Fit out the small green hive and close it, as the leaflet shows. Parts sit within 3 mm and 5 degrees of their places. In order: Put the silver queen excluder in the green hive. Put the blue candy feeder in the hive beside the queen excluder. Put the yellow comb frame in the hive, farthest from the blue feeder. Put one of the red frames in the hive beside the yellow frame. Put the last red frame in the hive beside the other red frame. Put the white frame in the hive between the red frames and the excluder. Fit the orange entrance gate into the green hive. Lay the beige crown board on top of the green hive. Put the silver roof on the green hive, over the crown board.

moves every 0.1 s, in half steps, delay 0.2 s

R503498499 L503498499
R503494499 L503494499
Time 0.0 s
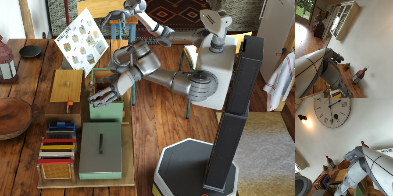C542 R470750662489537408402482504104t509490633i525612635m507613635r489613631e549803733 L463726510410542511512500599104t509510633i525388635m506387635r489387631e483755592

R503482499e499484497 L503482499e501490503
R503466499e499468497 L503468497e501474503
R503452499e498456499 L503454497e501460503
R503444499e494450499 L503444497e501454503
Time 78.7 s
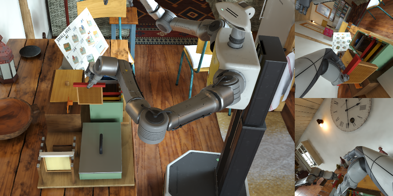C542 R478704649507537407403482485104t509490633i525612635m507613635r489613631e545762710 L449765567454589498508503400005t516465635i518435635m507451568r489454560e517729468

L542502601
L539516593
L535532582
L529530566
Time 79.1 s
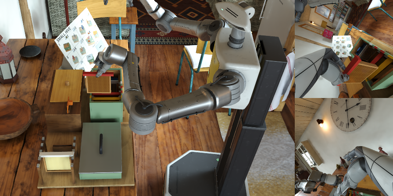C542 R478704649507537407403482485104t509490633i525612635m507613635r489613631e545762710 L457766589454589498508503400005t516465635i518435635m507451568r489454560e509732482

L523514550
L516502532
L510498516
L505498504
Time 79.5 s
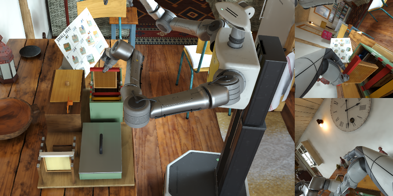C542 R478704650507537407403482486104t509490633i525612635m507613635r489613631e545762710 L463771604454589498508502400005t516465635i518435635m507451568r489454560e504737494

Le499494502
L503498499
hold
hold
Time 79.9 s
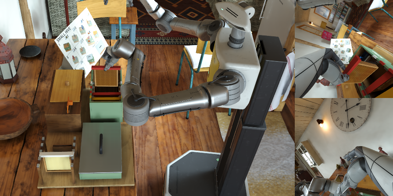C542 R478704650507537407403482486104t509490633i525612635m507613635r489613631e545762710 L464772606454589499508503400005t516465635i518435635m507451568r489454560e503737496

hold
hold
L502498496501498498500
L502498495
L503498493500500500500
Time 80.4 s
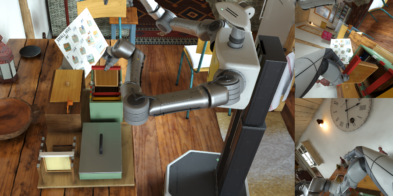C542 R478704650507537407403482486104t509490633i525612635m507613635r489613631e545762710 L464772607454589499508503400005t516465635i518435635m507451568r489454560e503737496

L502498495
hold
hold
L503502497
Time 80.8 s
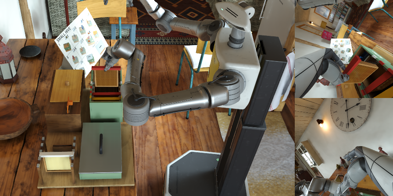C542 R478704650507537407403482486104t509490633i525612635m507613635r489613631e545762710 L464772606454589499509503400005t516465635i518435635m507451568r489454560e503737496

L502522496504498502500
L502546495505496502500
L502570495
L502582496
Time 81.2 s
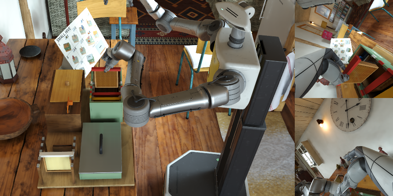C542 R478704650507537407403482486104t509490633i525612635m507613635r489613631e545762710 L464776606454589499510505401005t516465635i518435635m507451568r489454560e504742495

L501590498
L503586499
L503572497
L503552497
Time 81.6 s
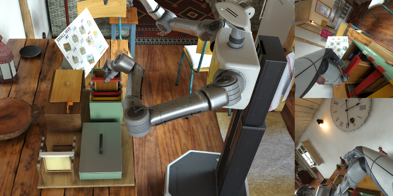C542 R478704650507537407403482486104t509490633i525612635m507613635r489613631e545762710 L464792606453589500510505401005t516465635i518435635m507451568r489454560e506752495

L502536496
L501526498
L503522499
L503520499
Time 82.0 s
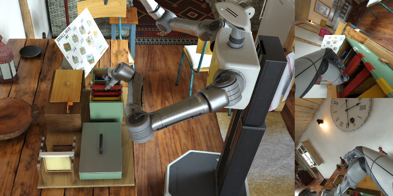C542 R478704650507537407403482486104t509490633i525612635m507613635r489613631e545762710 L464804606453588500510505401005t516465635i518435635m507451568r489454560e508762495

L502512496
hold
hold
hold
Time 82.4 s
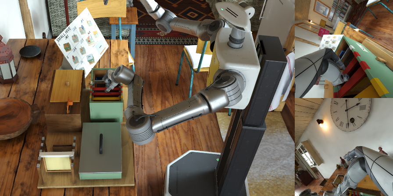C542 R478704650507537407403482486104t509490633i525612635m507613635r489613631e545762710 L464807606453588500510505401005t516465635i518435635m507451568r489454560e509764495

Lt504481494i502517494
Lt500501500i500501500
Li500499500
hold
Lt500501500i500500499
hold
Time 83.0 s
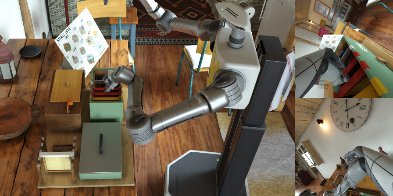C542 R478704650507537407403482486104t509490633i525612635m507613635r489613631e545762710 L464807606453588500510505401008t516466635i518433636m507451568r489454560e509764495

Lt499504500i500497500
Lt499505500i500497500
hold
Lt499506500i500501500
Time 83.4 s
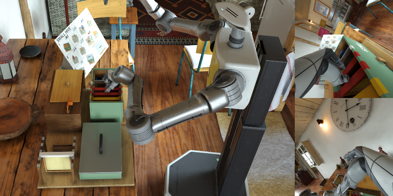C542 R478704650507537407403482486104t509490633i525612635m507613635r489613631e545762710 L464807606453588500510505401009t516466635i518431636m507451568r489454560e509764495

L502480496t499506500
L501450494t499507500
L495428478
L483426450t500500501m500501505r500502504
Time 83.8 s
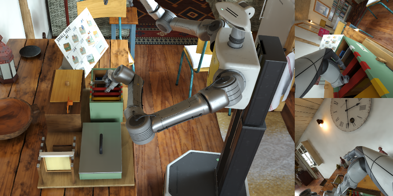C542 R478704650507537407403482486104t509490633i525612635m507613635r489613631e545762710 L463804605453588500510505401013t515470634i518431636m507451568r489454560e508761495

L470446420t501496500i499500500m500501506r500501506e509434438
L461472403m500500506r500501506e521448426
L458492395499502497500m500502505r500501506e530464426
L457500392t500498500m500502505r500501505e531466433
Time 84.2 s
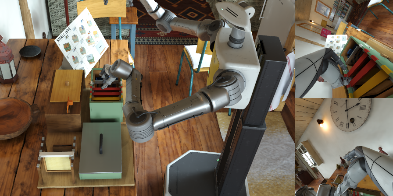C542 R478704650507537407403482486104t509490633i525612635m507613635r489613631e545762710 L460792596453588500510505401014t515472634i517431636m507453572r489455564e509751487

L457498392r500501504
L459498393
L459498393m499499502
L459498393498502499500
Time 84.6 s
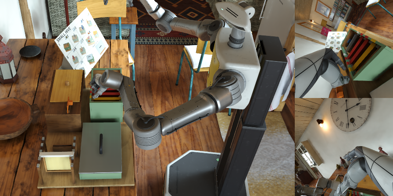C542 R478704650507537407403482486104t509490633i525612635m507613635r489613631e545762710 L450792572454589500509505401010t515469634i517431636m507455578r489456571e517742468

L459498393
L458498395m500499501
L458498395
L458498395499500497500
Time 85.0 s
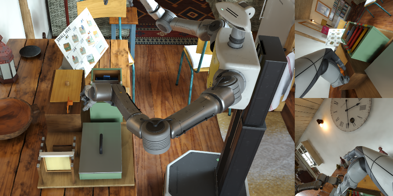C542 R478704649507537407403482486104t509490633i525612635m507613635r489613631e545762710 L441792549454589500508504400010t515468634i517431636m506454580r489457571e524735460

L459498393
L458498395
L458498395498502499500e503506497
L460498396e496506505
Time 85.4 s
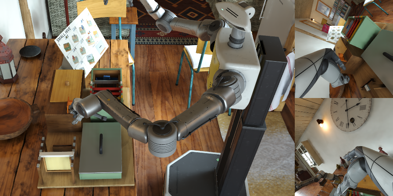C542 R478704649507537407403482486104t509490633i525612635m507613635r489613631e545762710 L433792530455589500508504400011t515468634i517431636m507453580r489457571e527734456

L460500396
L459508398498500499500
L468524417
L481544450
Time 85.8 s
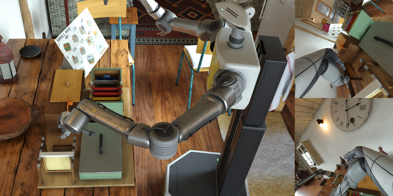C542 R478704649507537407403482486104t509490633i525612635m507613635r489613631e545762710 L423792505456590501507504400011t515468634i517431636m507453580r489457571e527737456

L492546479
L501526494
hold
L504496502
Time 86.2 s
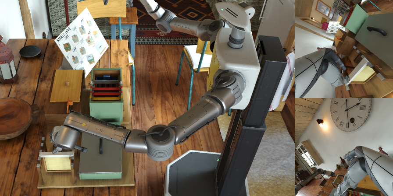C542 R478704649507537407403482486104t509490633i525612635m507613635r489613631e545762710 L419800495456590501507504400011t515468634i517431636m507453580r489457571e525742459

hold
hold
hold
hold
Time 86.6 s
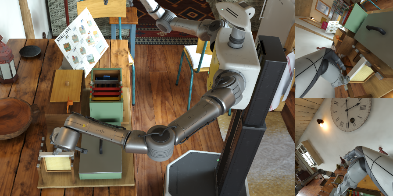C542 R478703649507537407403482486104t509490633i525612635m507613635r489613631e545762710 L419800495456590500507504400011t515468634i517431636m507453580r489457571e525742459

hold
L503496503
hold
hold
L504498502
